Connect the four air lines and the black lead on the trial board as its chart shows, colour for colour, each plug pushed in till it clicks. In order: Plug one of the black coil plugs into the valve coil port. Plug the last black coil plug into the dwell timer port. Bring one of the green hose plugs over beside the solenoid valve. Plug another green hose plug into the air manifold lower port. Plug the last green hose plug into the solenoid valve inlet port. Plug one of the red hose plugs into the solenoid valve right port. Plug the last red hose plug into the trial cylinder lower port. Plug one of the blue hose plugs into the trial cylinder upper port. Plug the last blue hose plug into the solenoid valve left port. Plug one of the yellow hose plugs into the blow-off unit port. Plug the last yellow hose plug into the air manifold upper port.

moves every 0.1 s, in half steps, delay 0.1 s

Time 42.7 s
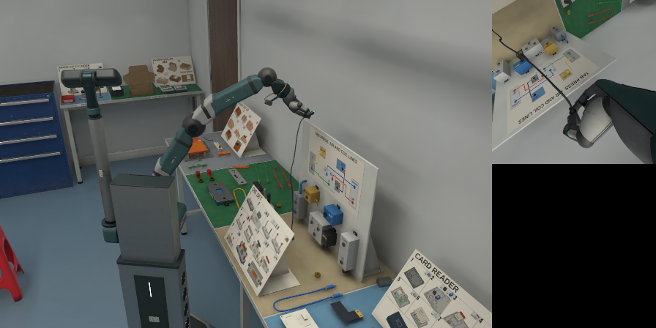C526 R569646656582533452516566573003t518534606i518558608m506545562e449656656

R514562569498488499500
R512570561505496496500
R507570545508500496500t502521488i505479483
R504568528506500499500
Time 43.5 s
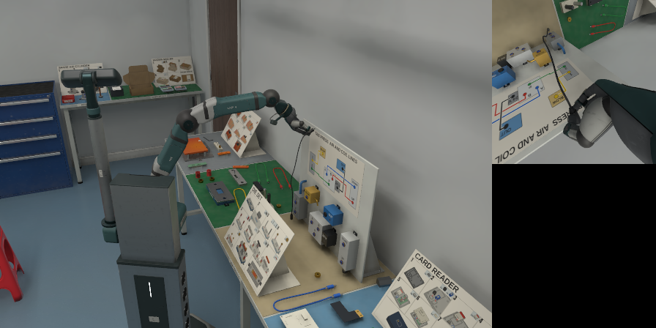C526 R573674672585534459511565576002t518534606i519558608m506545562e442652659

R504560488500502507500t501509497i502489493
R506560482497502508500
R505562476497502508500m500500501
R504566471497504510500
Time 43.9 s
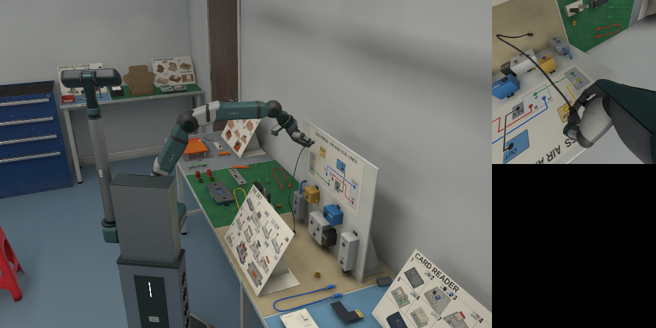C526 R574687668582538457509566575003t517534606i520558608m506546561e443653658

R504574461496504512500
R505582456495504514500
R501586454494502515500
R499586454494502515500
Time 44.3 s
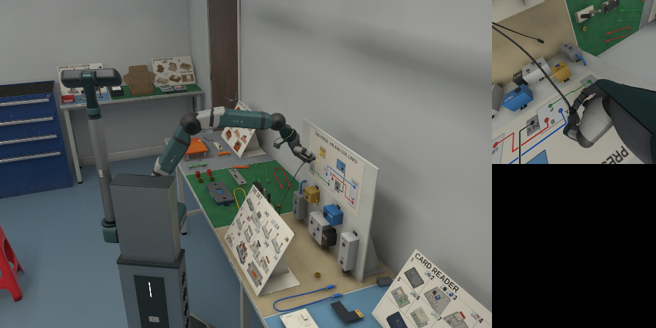C526 R575704660577544454505569572003t517534606i520558608m506546562e448655656

R496586458492500514500
R495588459492498514500
R492592464491494516500
R491592469489490515500
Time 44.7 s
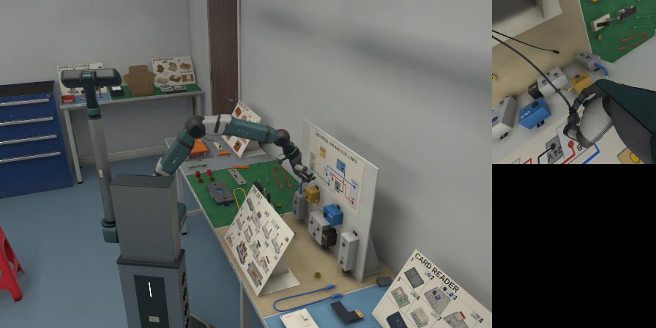C526 R574723651573549452496573568003t517534606i520558608m506546562e453658654

R491596479489486515500
R491596486488482516500
R495596484491484513500
R498596479493488510500
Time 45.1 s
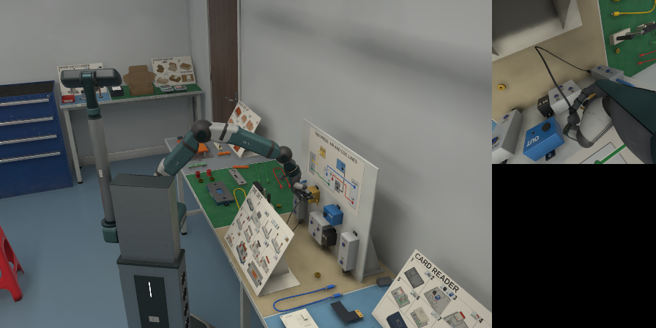C526 R572744647572553455481577561003t517534606i520558608m506546562e460663653

R499596474494492508500
R500592473495496506500
R500592470496498505500
R498590466496500505500t502510495i501488491
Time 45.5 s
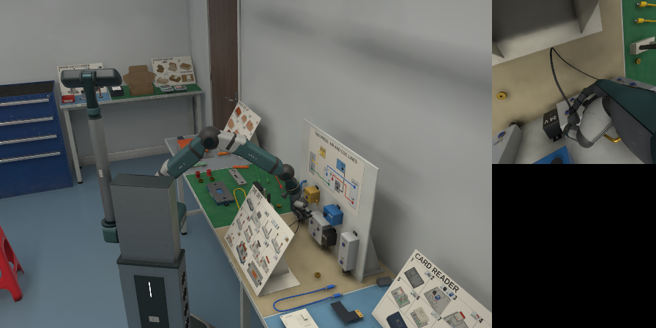C526 R572765641571555457473578556003t517534606i520558608m506546562e468671651

R496580468499502504500
R497566473500504503500i501488492
R495550479t502509497i500489493
R496536485500502500500
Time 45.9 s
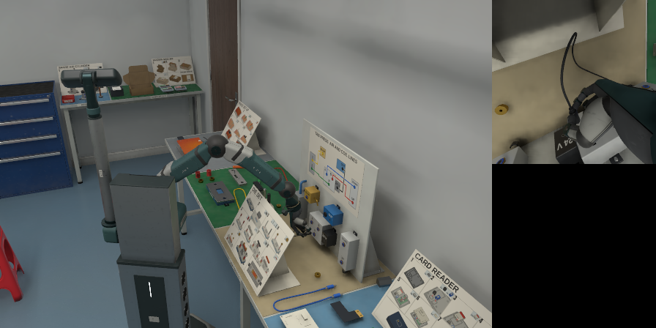C526 R571781635569557455472578556003t518534606i521558608m506546562e474678649

R499518492
Rt501510496
hold
hold
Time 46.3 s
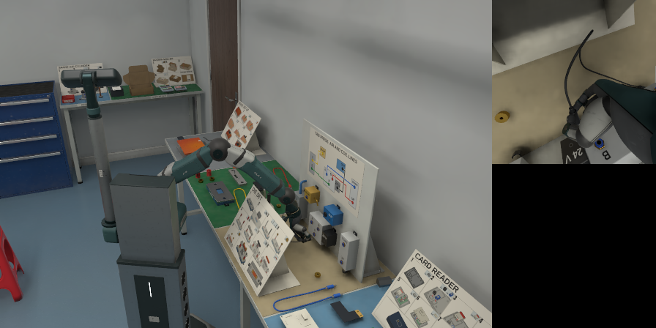C526 R571785633569557455473578556003t519533607i518558608m506546562e474679648

hold
R495496516500498503500
R491492533501496506500
R488484551501494506500
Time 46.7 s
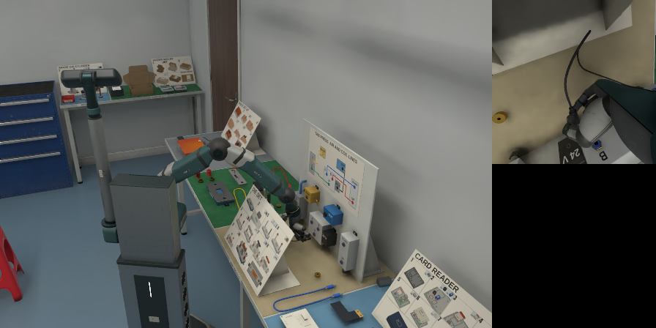C526 R570784637568558456470577556003t519533607i518558608m506546562e474678649

R485478561501492506500
R482464569502494504500
R479452573503496502500
R477440570504498501500
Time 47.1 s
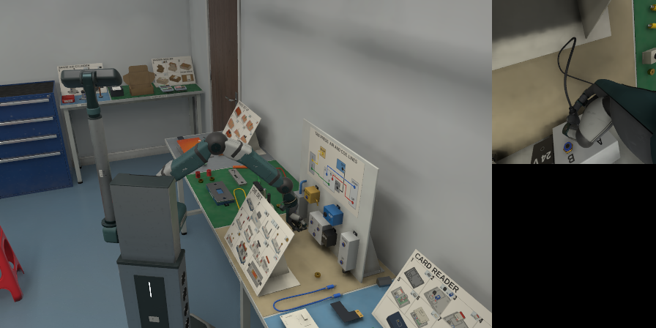C526 R566777651569561460466576556003t519533607i518558608m506546562e469673655

R477432565504498498500t501512494i503487491
R479424556505502494500t501515493i503485490
R479418549507504490500t502517491i504484488
R478416541508506489500t501516492i503484489
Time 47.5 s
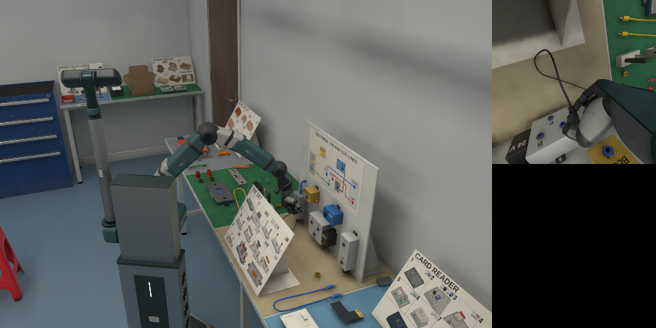C526 R562763662570560461469575558003t519534606i519558608m506546562e462666659

R477414535509508487500t501512495i502487492
R476412530510510483500t500509496i502489493
R474410526510510483500
R476410527512508484500
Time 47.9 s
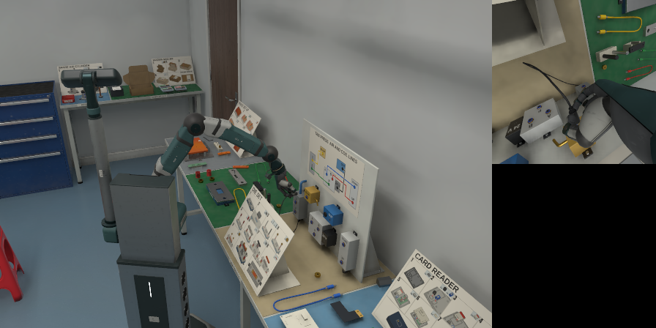C526 R557741669575553461483573566003t518534606i518558608m506546562e445654660

R478412526511506485500t501510496
R480414527509504487500
R480412530509504487500
R481412533509502487500
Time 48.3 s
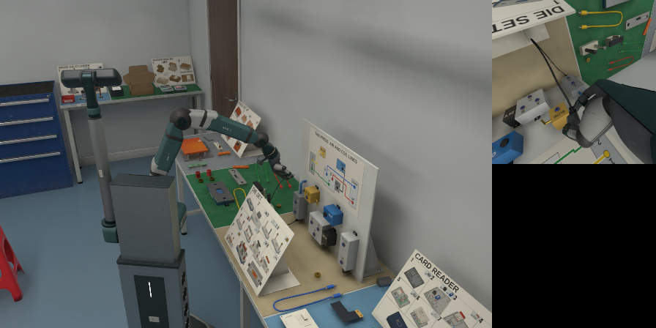C526 R552722675579548462493569572003t519533606i518558608m506546562e433648659

R484414535508500489500
R486424532506498492500
R490434527505498494500
R492444524504498495500
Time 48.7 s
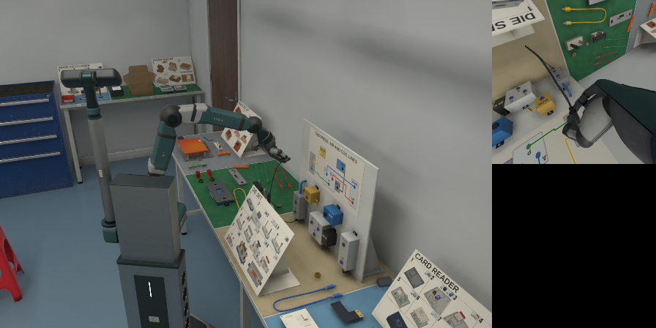C526 R549705682582544465497565576003t519533606i518558608m506546562e425646658

R493452522502498497500
R492456521502496497500
R492456521
R493458520501496498500
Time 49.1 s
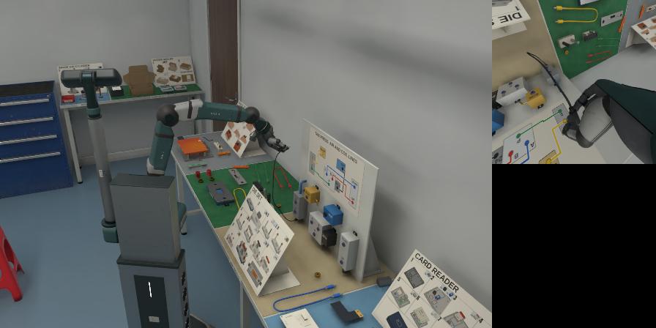C526 R547695687584543468497564577003t519533606i518558608m506546562e422645658

R493458520502496497500
R493458520502496497500
R493456520501496498500
R494462518500496500500
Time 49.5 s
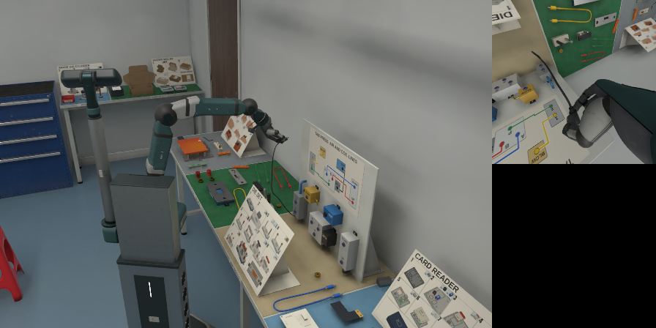C526 R546686691586542470496564577003t519533606i518558608m506546562e421645658

R495470516501496498500
R496482509
hold
R500500500
